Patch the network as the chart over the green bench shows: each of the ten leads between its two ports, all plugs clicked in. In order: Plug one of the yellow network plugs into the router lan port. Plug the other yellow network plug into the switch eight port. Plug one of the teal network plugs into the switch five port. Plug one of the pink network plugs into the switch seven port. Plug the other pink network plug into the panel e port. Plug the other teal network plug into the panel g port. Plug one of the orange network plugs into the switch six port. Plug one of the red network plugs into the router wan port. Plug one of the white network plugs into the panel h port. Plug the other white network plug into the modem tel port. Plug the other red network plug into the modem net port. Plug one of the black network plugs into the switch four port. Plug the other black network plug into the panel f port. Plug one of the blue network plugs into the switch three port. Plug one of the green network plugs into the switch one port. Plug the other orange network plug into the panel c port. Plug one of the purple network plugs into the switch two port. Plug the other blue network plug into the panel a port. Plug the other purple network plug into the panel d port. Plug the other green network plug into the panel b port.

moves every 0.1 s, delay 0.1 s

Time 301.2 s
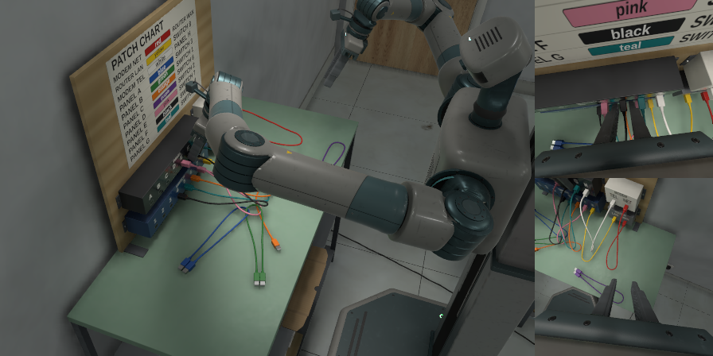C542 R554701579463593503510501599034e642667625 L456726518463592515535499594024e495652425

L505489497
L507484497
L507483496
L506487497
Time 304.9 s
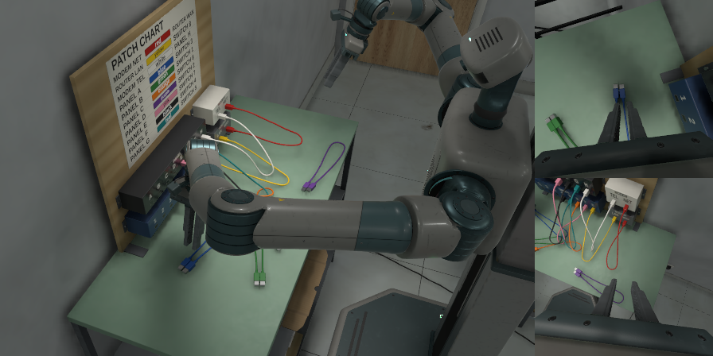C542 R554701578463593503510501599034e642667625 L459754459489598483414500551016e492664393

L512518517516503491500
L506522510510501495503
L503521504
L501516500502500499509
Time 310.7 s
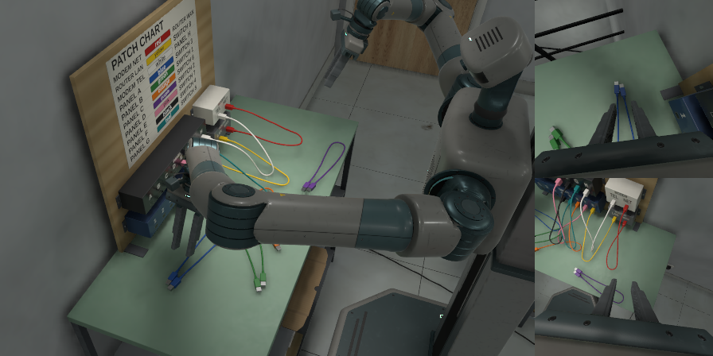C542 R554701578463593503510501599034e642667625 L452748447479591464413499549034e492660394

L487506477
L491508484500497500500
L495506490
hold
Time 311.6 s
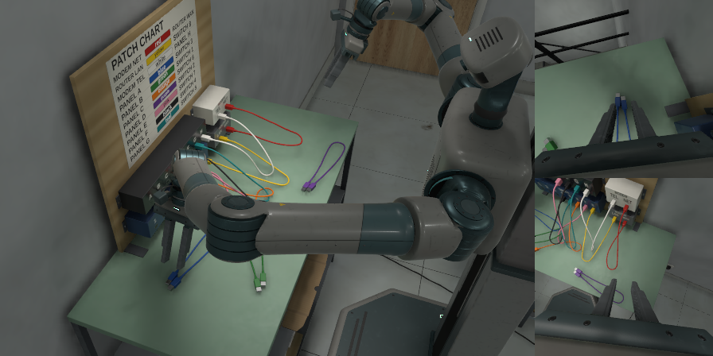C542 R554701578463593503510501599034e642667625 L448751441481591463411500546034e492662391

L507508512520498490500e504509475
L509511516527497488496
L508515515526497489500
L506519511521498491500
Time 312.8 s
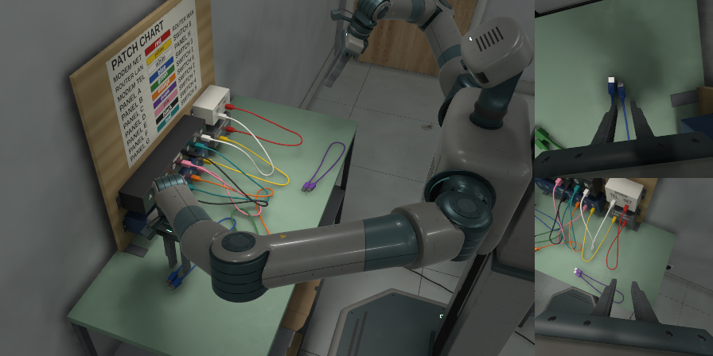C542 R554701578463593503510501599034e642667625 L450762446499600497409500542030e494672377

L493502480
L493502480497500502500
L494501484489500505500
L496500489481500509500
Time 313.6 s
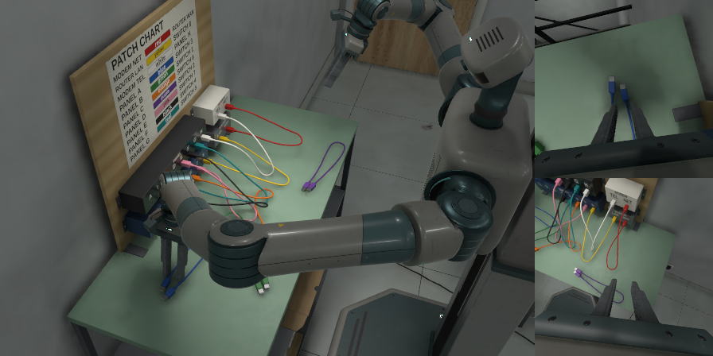C542 R554701579463593503510501599034e642667625 L447762440487595470409501542030e492669389

hold
L500499498497500502470
hold
L501499499
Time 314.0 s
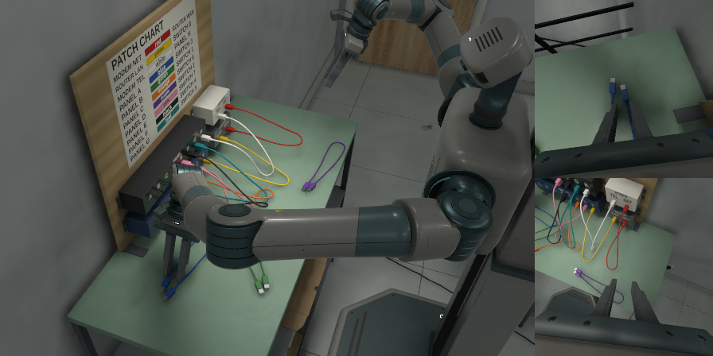C542 R554701578463593503510500599034e642667625 L447762439482591462409500542004e491668392

hold
hold
hold
hold
L501498499500501500500
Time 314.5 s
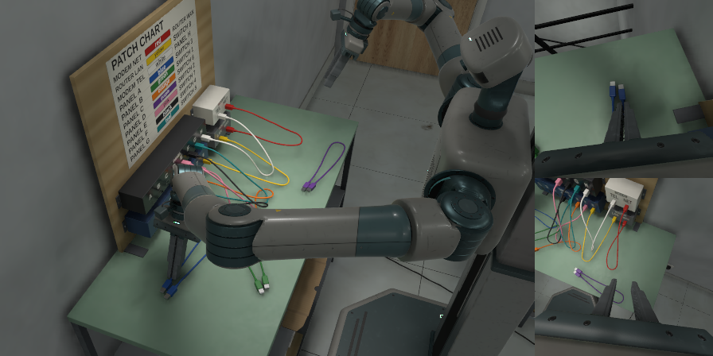C542 R554701578463593503510501599034e642667625 L447762439482591462409500542004e491668393

L500497499500503500500e500496502
L498496500500509500500
L495495500500516500500
L492496501500525500500
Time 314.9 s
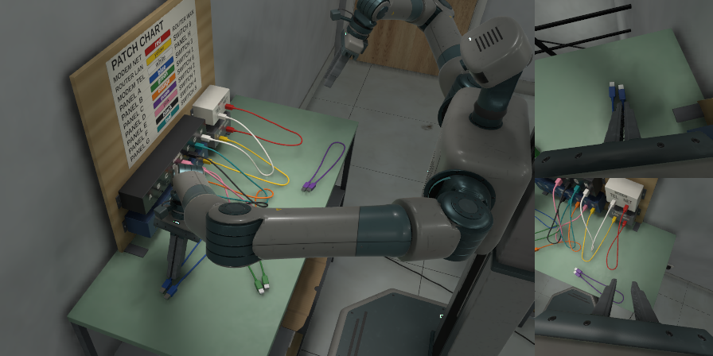C542 R554701578463593503510501599034e642667625 L447761439480591463412500547004e492667392

L489497501500532500500
L490500502500534500500
L491501502501531500500
L494502502501523500500
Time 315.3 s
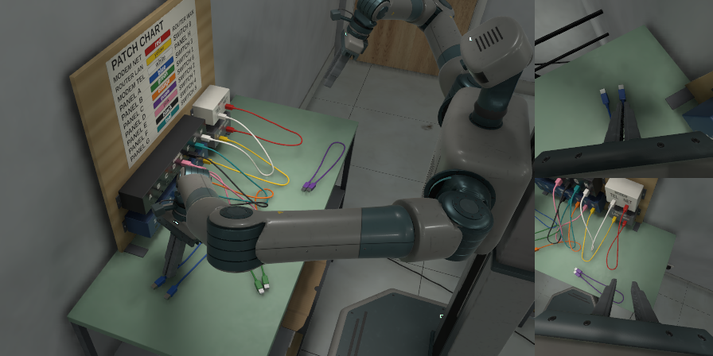C542 R554701578463593503510501599034e642667625 L443761440469591471432500573004e493665386

L496502501501515500500
L498502501500508500500
hold
hold
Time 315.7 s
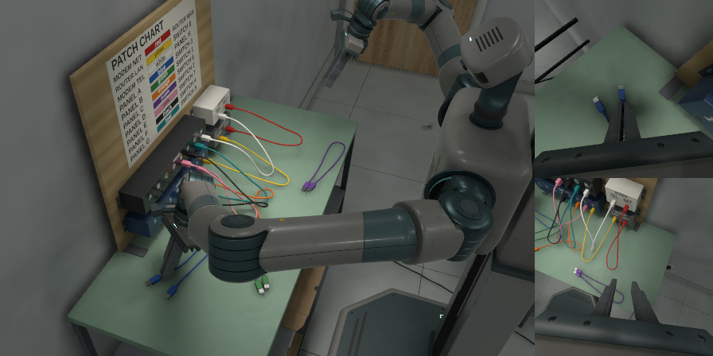C542 R554701578463593503510501599034e642667625 L442762441465591477446500584004e493666383

hold
L501499499
hold
L501499499500500500522
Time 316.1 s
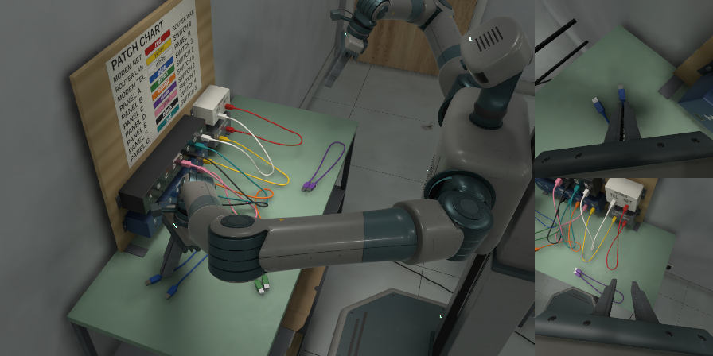C542 R554701578463593503510501599034e642667625 L442762441465591477446500584004e493666383

hold
hold
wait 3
L501497500
L503492501
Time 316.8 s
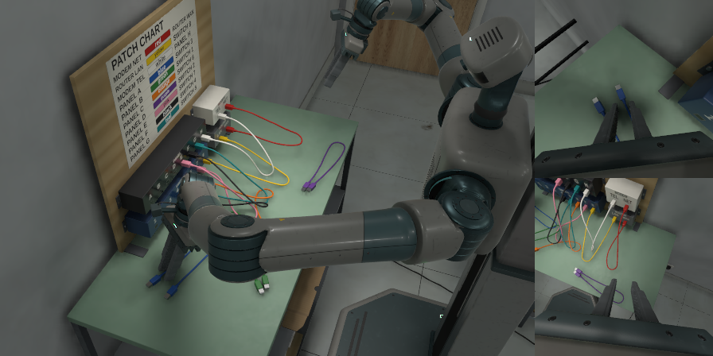C542 R554701578463593503510501599034e642667625 L442762441465591477446500584026e493666383

L505485502500500501504
L506477502
L505474502500500500504
L503474501
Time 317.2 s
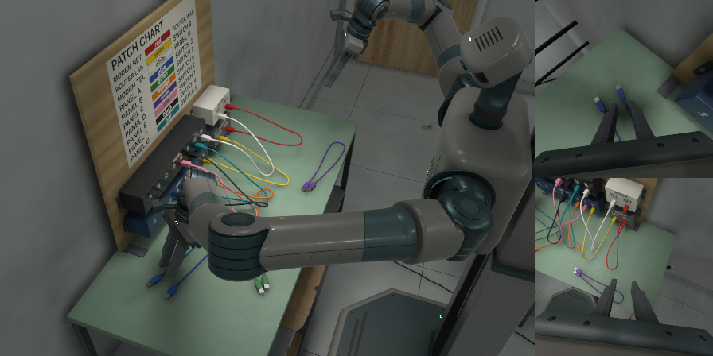C542 R554701578463593503510501599034e642667625 L443757442464591477446500584034e494662382

L502480500
L501487499
hold
hold
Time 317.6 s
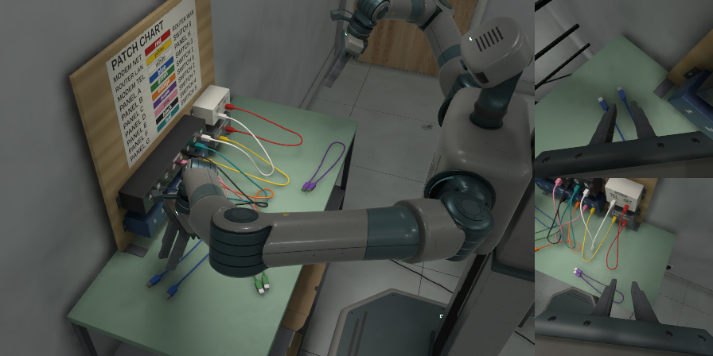C542 R554701578463593503510501599034e642667625 L444751442465591477446500584034e494660382

L501499499
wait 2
L498498497500497500500e499499505
L495497495500493500503e499497507
L489496492500486500500
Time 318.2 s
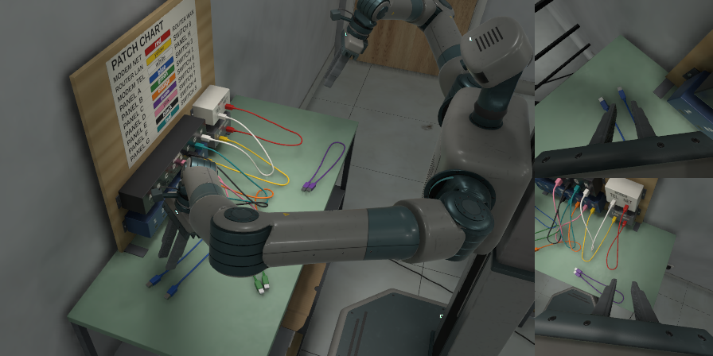C542 R554701578463593503510500599034e642667625 L443751442465591477445500583034e494659382

L486498490500481500500
L486500490500481500500
L489503491500485501500
L493502493500490501500
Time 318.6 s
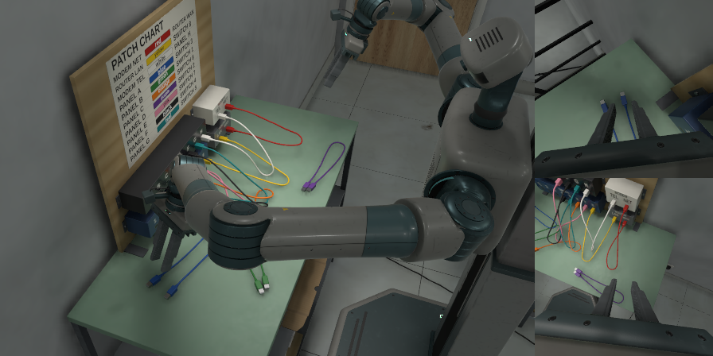C542 R554701578463593503510501599034e642667625 L439750439470591470430501572037e493660387

L497501496
hold
hold
hold
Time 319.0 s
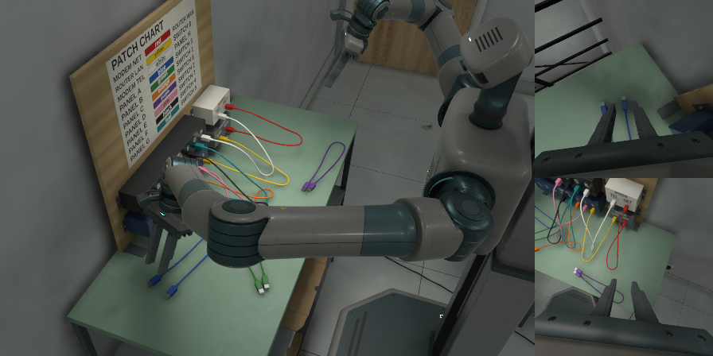C542 R554701578463593503510500599034e642667625 L437751438472591469426500567037e493661387

L501504500500500500497
L501509500500499500494
L500516499501498500500
L499521498
L498523496
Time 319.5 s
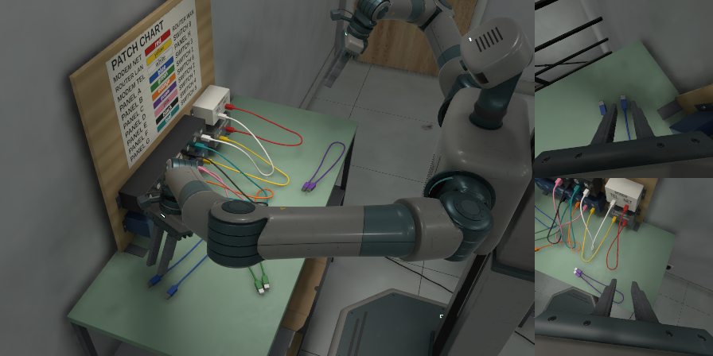C542 R554701578463593503510501599034e642667625 L437754438472591469425500566031e492663388

L497520495
L497515495
L498510496
hold
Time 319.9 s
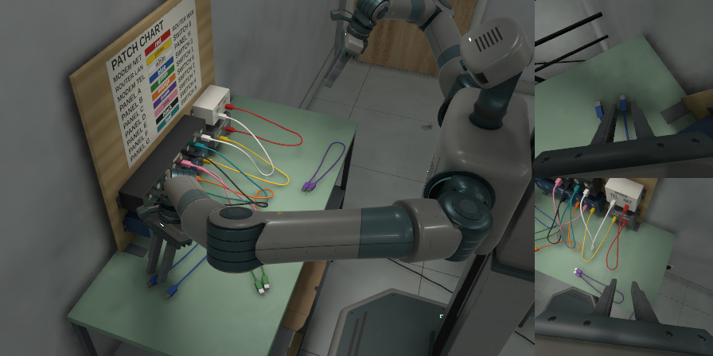C542 R554701578463593503510501599034e642667625 L436761437472591469424500566031e492667388

hold
hold
L501500499500499500469
hold
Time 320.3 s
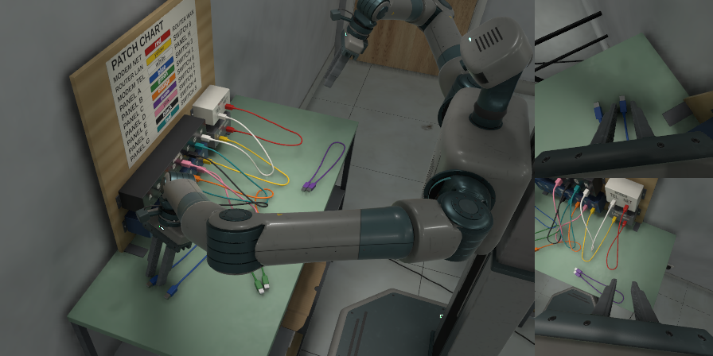C542 R554701578463593503510501599034e642667625 L436762437472591469424500566031e492667388

hold
hold
hold
hold
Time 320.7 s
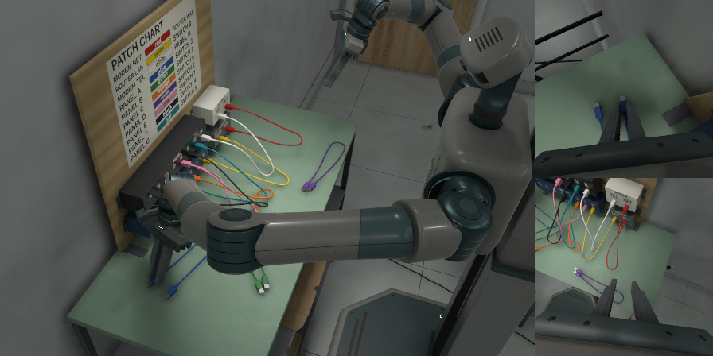C542 R554701578463593503510501599034e642667625 L436762437473591468424500565014e492667389

L502495500
L503489502500501500500
L507479507500503500500
L510470513500507500500
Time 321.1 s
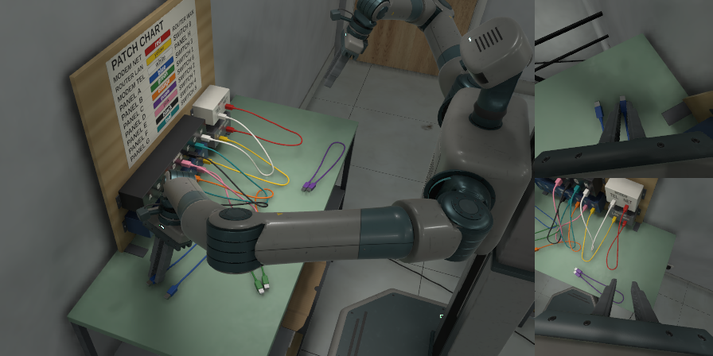C542 R554701578463593503510501599034e642667625 L437759437472591469425500566014e492666388

L515463522500515500500
L518459530500524500500
L521457537500532500500e505472498
L523457541500537500500e506471497
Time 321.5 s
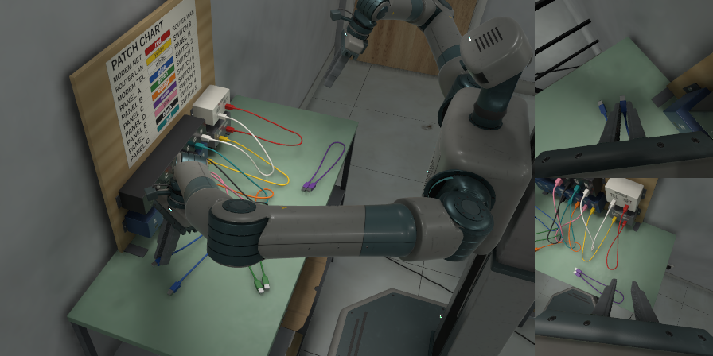C542 R554701578463593503510501599034e642667625 L442747446466591476441500581014e494658387

L524457543500540499500
L525458544500541499500
L525458545500542499500
L525458545501542500500
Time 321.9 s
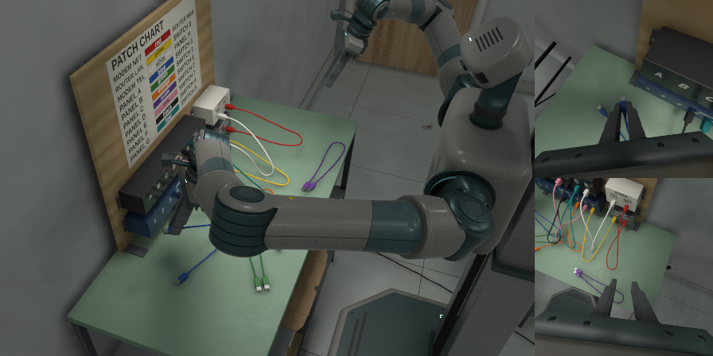C542 R554701578463593503510501599034e642667625 L450733460459591493483500598014e496649385

L525459545501540500500
L524461545501537500500
L519468544500530499500e502486512
L510478541500522499500e499490520
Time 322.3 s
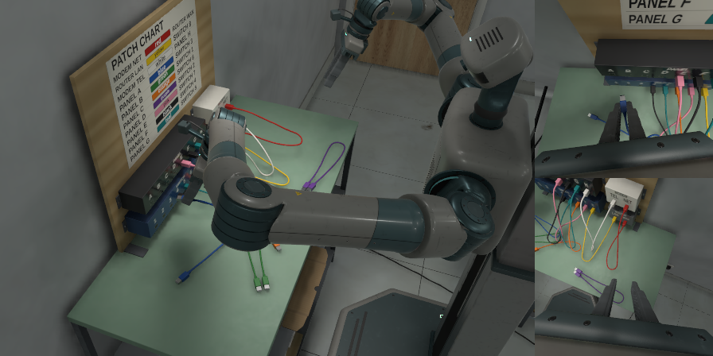C542 R554701578463593503510500599034e642667625 L457721475460591510525500597014e497644385

L495491534500513500500
L481504526
L478518516
L480528509
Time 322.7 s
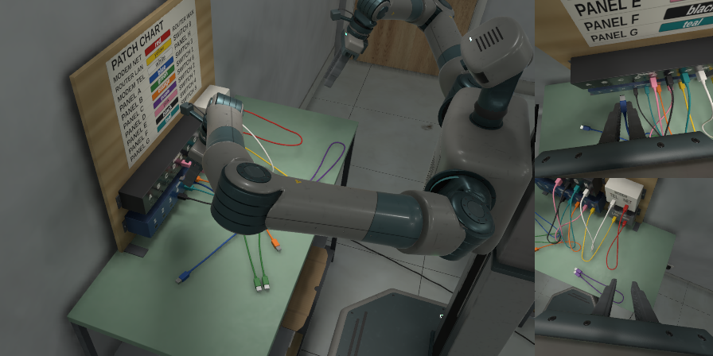C542 R554701579463593503510501599034e642667625 L454721485462591514535500594014e496645393

L488536504
L494542501
L498545500
L499545499
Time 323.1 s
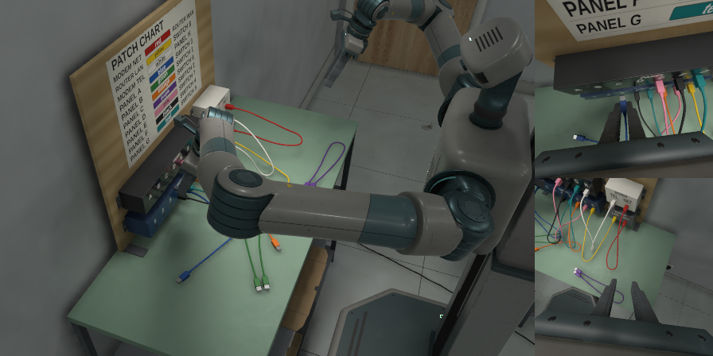C542 R554701578463593503510501599034e642667625 L451734486461591515535500594014e493652395

L498541499e495522506
L497535500
L498525500
L498515500
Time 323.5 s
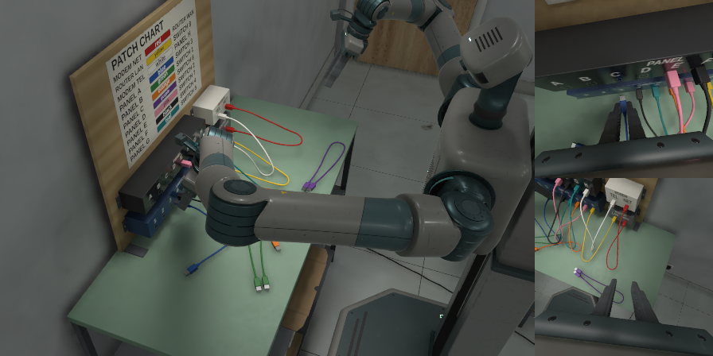C542 R554701578463593503510501599034e642667625 L450746487461591515535500594014e492659397

L499507499
hold
L500501499
hold
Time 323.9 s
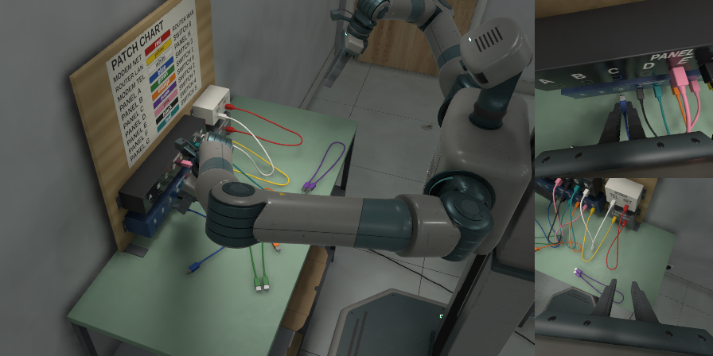C542 R554701578463593503510501599034e642667625 L449748487461591515535500594014e492660397

hold
hold
L499499500
L496499501
L493499502
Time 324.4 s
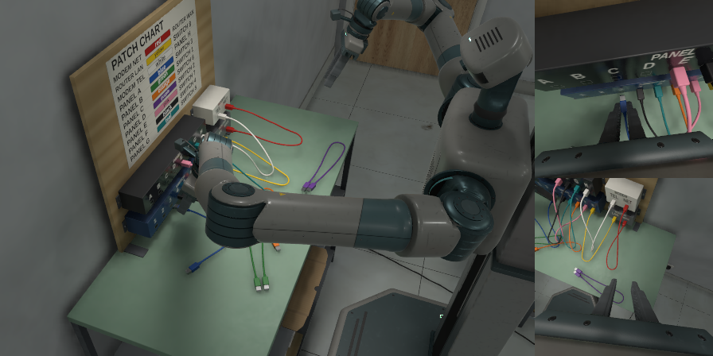C542 R554701578463593503510501599034e642667625 L449748487461591515535500594014e492660398

L492499502
L493499502
L494499501
L496499500
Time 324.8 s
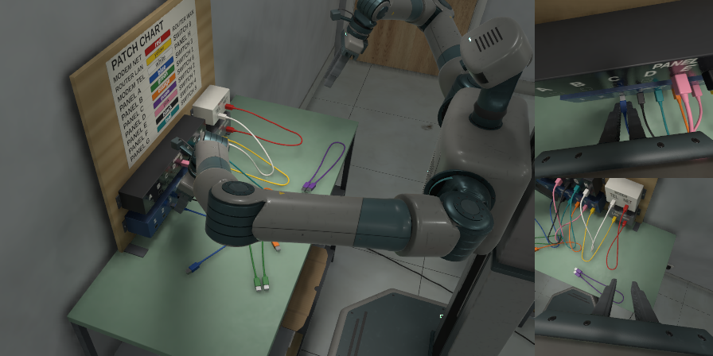C542 R554701578463593503510501599034e642667625 L447748488461591515535500594014e492661399

hold
hold
hold
L497499500
L495499501
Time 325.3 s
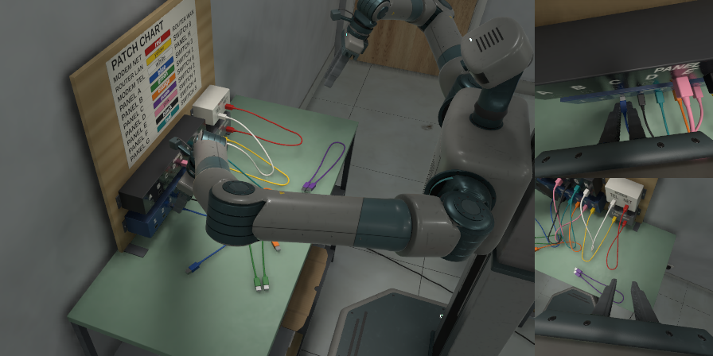C542 R554701578463593503510501599034e642667625 L446748488462591515535500594014e492661399

L492499502
L491499503
L490499503
L490499503
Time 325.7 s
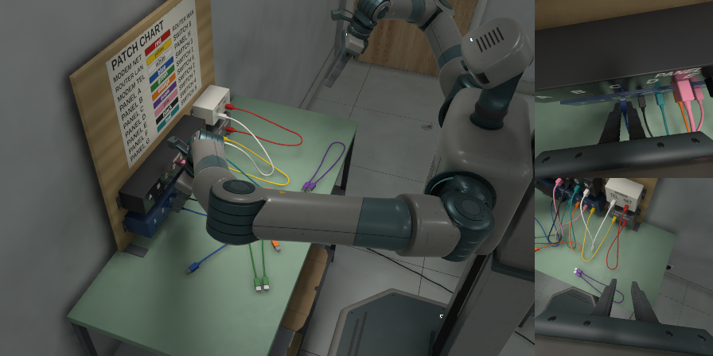C542 R555701578463593503510500599034e642667625 L445748488463592514535500594014e491661401

L490500503
hold
hold
hold
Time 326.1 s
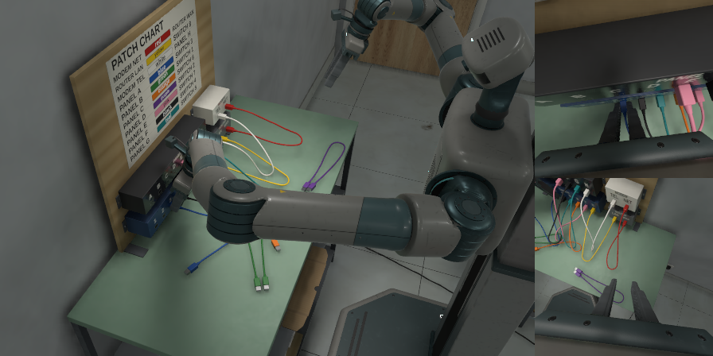C542 R554701578463593503510500599034e642667625 L444748489463592514535500594014e491661401

hold
L497499500
L500499500
L501499499
L501499499501500501510
L501499499501500501509
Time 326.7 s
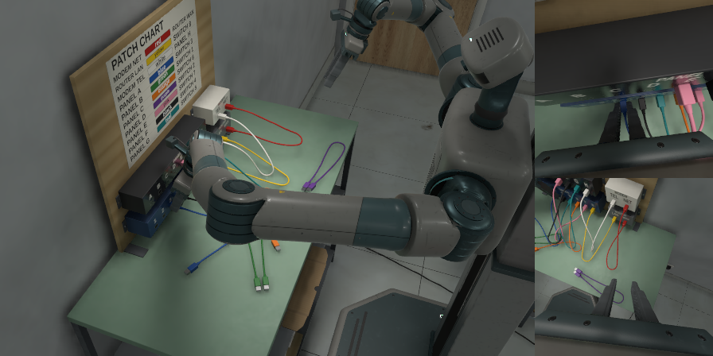C542 R554701578463593503510501599034e642667625 L444748489462591514535500594014e491661400

hold
hold
L502498498500500500500
L503494498
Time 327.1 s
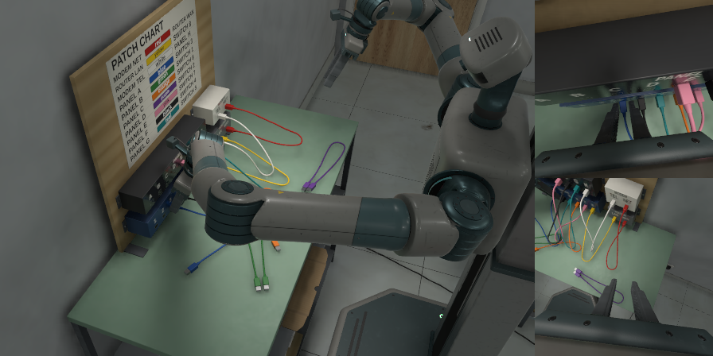C542 R554701579463593503510501599034e642667625 L444748489461591515535500594023e491661400

L505489497
L507484497
L508484497
L506488497
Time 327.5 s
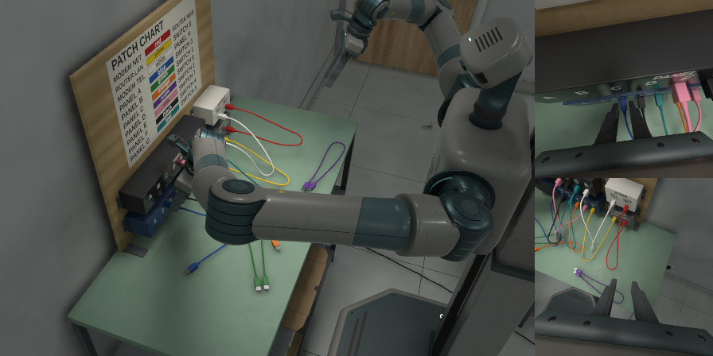C542 R554701578463593503510501599034e642667625 L446745488461591515535500594023e492659399

hold
hold
L501498499
hold
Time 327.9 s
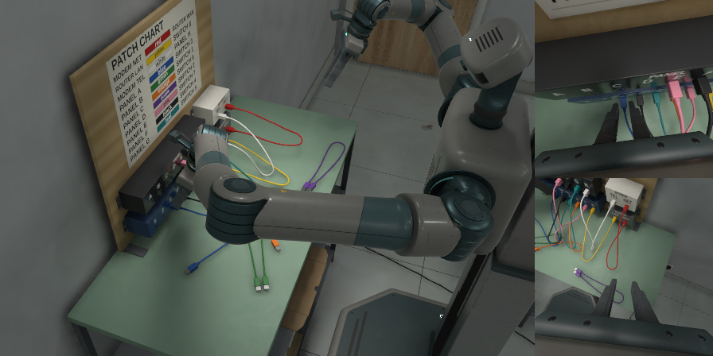C542 R554701578463593503510501599034e642667625 L446743488461591515535500594023e492658398

hold
L503494498
L506488497
L511475495
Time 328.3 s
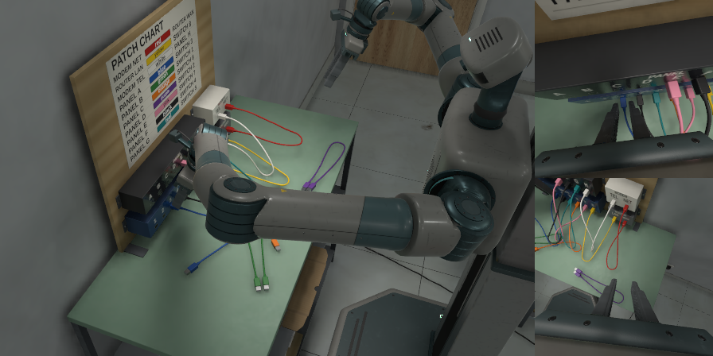C542 R554701578463593503510501599034e642667625 L447741488461591515535500594023e492657398

L516464494
L520453492e508471489
L523448490500499500500e510467487
L525450488500495500500
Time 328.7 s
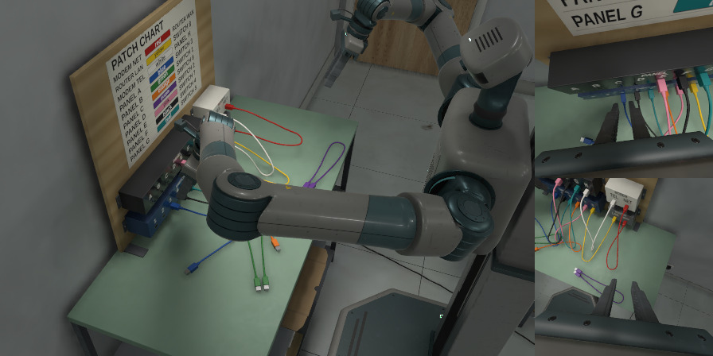C542 R554701578463593503510501599034e642667625 L452729486461591515535500594023e495649394

L528458486500490499503
L530473481500479498500
L532487476500469497500
L534500472499459497500
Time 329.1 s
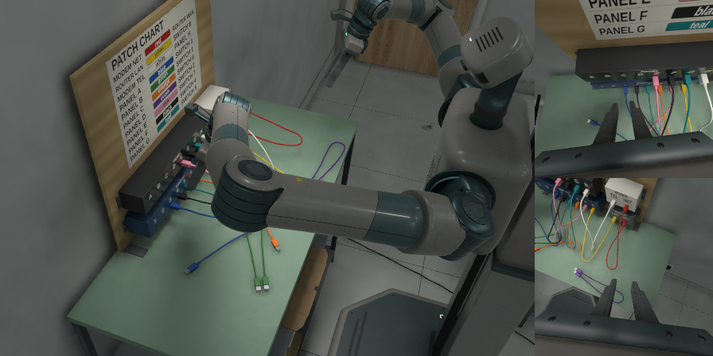C542 R554701578463593503510501599034e642667625 L462718480460591508517499599026e497641392

L536507470499454497503e502488518
L537511469500451497500e501491518
L537512468500450497500
L537513467501450497500
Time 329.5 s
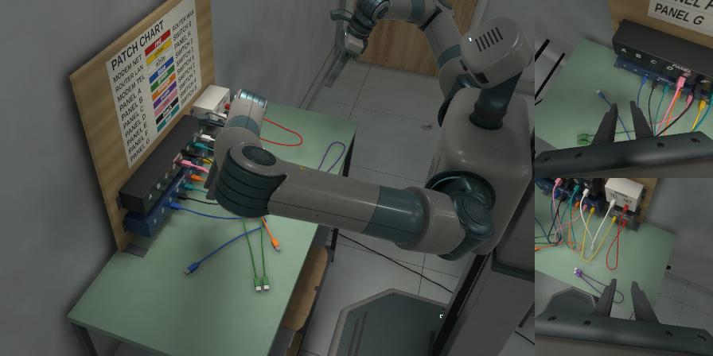C542 R554701579463593503510501599034e642667625 L473721471465593488465499594029e498637396

L537513467501450497504
L537514468502450498500e499503502
L537514468502450498500e499503497
L537515468502449498500e499505491
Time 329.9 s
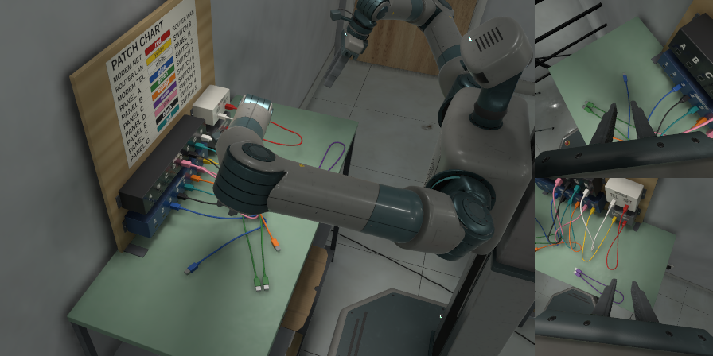C542 R554701578463593503510501599034e642667625 L484726460478594473421499561033e498638397

L537517468502450498503e499508485
L536522468502453499500e498513481
L533527469502458499500e498516478
L527534472502468499500e497519479
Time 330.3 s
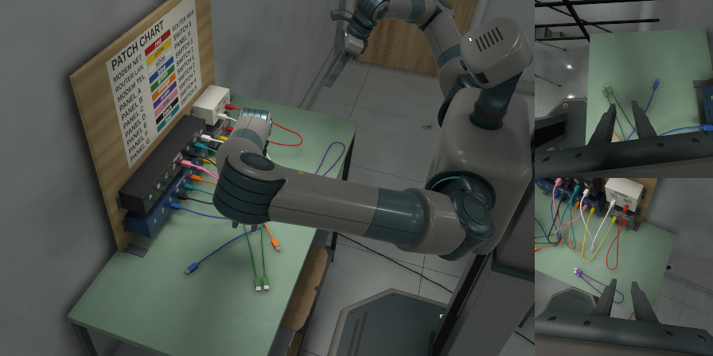C542 R554701578463593503510501599034e642667625 L495732450495595469401499512036e497641391

L520539476501478499500
L513541480501488500500
L507538484500494500500
L504530488
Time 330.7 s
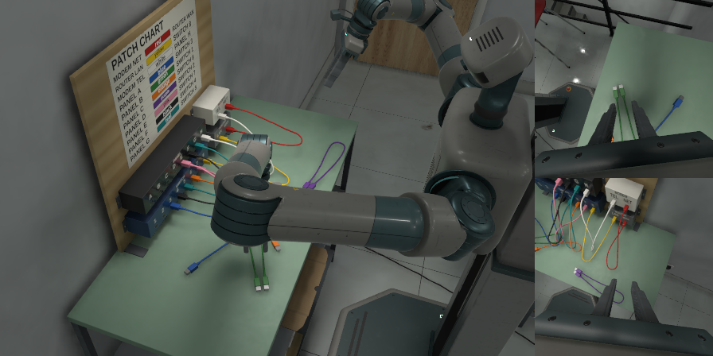C542 R554701578463593503510501599034e642667625 L500745443502595469400500493036e496648386

L502520492
L501511495
L501505497
hold
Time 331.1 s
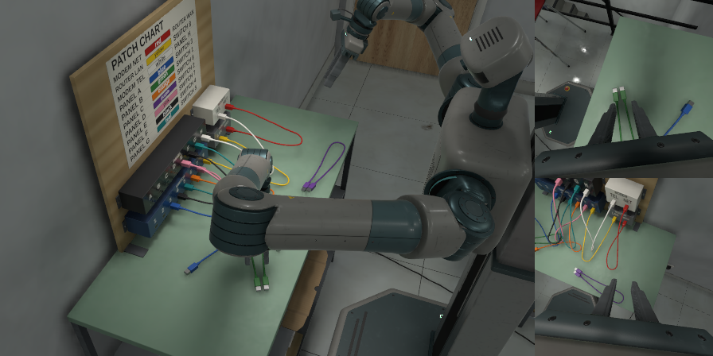C542 R554701578463593503510501599034e642667625 L501751442502595469400500492036e495651385

hold
L500500499
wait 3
L499503503498498500489
L498507506497496500477
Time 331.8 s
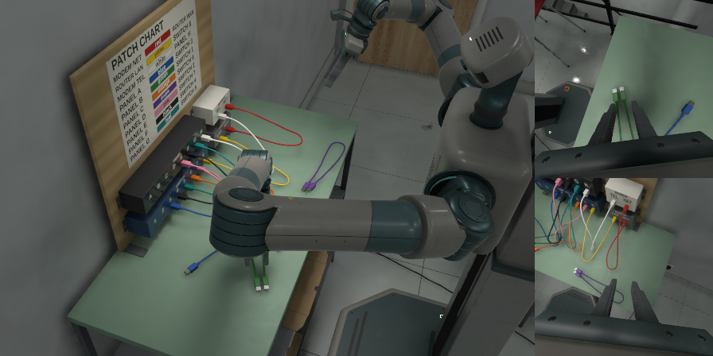C542 R554701578463593503510501599034e642667625 L501751442502595469400500492031e495652386

L497514507495494499500
L497520505495494499500
L498523500496495500500
L500523495
